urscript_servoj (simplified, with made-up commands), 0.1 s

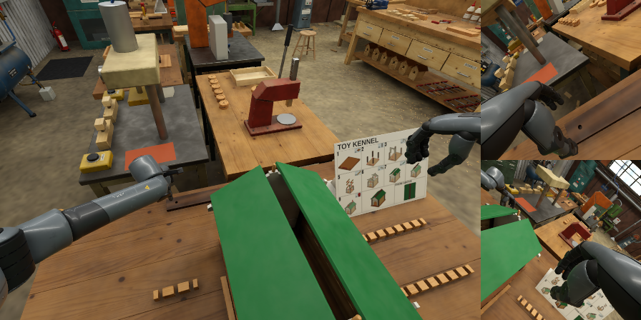R joints 79 123 -76 130 112 -46 -3, 475 -375 452, 0 1 -100, 90 43 0, 22, tips 16 27 124, 25 66 124, 6 66 125, -14 66 121. L joints 45 45 -66 70 35 -46 71, 693 265 113, -3 -10 -99, -95 -29 6, 72, tips 17 -2 124, 28 -91 125, 6 -91 125, -17 -91 121. Torso joints 837. Base. Head 0 43. Camera 133 0 778, 73 0 -68, 0 -100 0
right: servoj([1.3776, 2.1508, -1.3332, 2.2607, 1.9585, -0.8105, -0.0546])
right: rq_move(196)
right: set_thumb([0.016, 0.027, 0.124])
right: set_index([0.025, 0.066, 0.124])
right: set_middle([0.006, 0.066, 0.125])
right: set_ring([-0.014, 0.066, 0.121])
left: servoj([0.7780, 0.7821, -1.1433, 1.2228, 0.6097, -0.7985, 1.2354])
left: rq_move(64)
left: set_thumb([0.017, -0.002, 0.124])
left: set_index([0.028, -0.091, 0.125])
left: set_middle([0.006, -0.091, 0.125])
left: set_ring([-0.017, -0.091, 0.121])
set_torso([0.837])
set_base([0.000, 0.000, 0.0000])
set_head([0.0008, 0.7493])

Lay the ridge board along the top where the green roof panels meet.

right: set_thumb([0.017, 0.027, 0.124])
right: set_ring([-0.015, 0.066, 0.121])
left: servoj([0.7427, 0.6935, -1.1657, 1.0811, 0.4768, -0.6925, 1.2813])
left: set_thumb([0.017, -0.003, 0.124])
left: set_index([0.027, -0.091, 0.125])
left: set_ring([-0.016, -0.091, 0.121])
set_base([0.000, 0.000, -0.0004])
